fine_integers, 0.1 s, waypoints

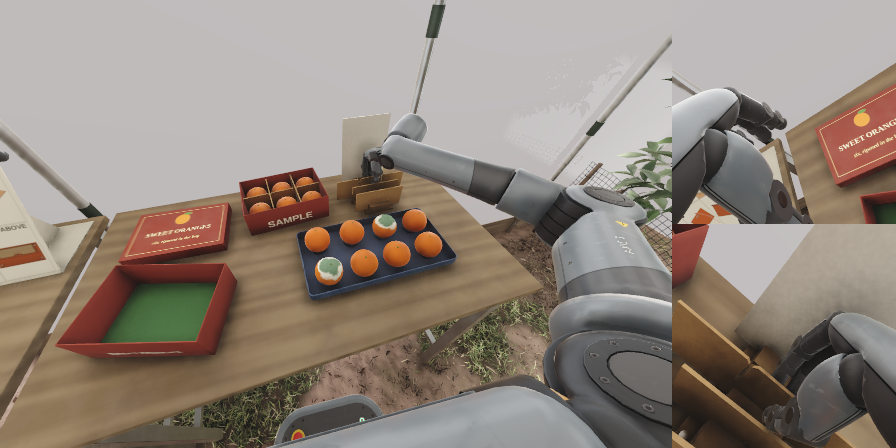R 707 -252 69, 1 0 -100, 98 19 1, 18, tips 17 29 124, 25 64 125, 6 64 125, -14 65 121. L 460 410 339, 1 0 -100, -98 -17 -1, 96, tips 17 13 122, 29 -106 123, 6 -107 125, -18 -107 121. Base. Head -12 47. Camera 129 -16 505, 67 -14 -73, -20 -98 0
70656,-25216,6938,20016,24177,70,1839,1699,2916,12372,2509,6438,12464,560,6371,12501,-1415,6460,12096,45951,41023,33880,-24049,20164,-134,9600,1688,1264,12196,2906,-10598,12349,560,-10689,12459,-1799,-10703,12099,0,0,0,-2016,8160

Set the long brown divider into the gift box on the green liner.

70714,-25142,7010,20010,24172,64,1815,1701,2902,12329,2493,6366,12459,560,6363,12504,-1444,6423,12099,45972,40951,33903,-24025,20197,-126,9600,1684,1263,12196,2906,-10598,12349,560,-10690,12459,-1799,-10703,12099,0,0,0,-2016,8160
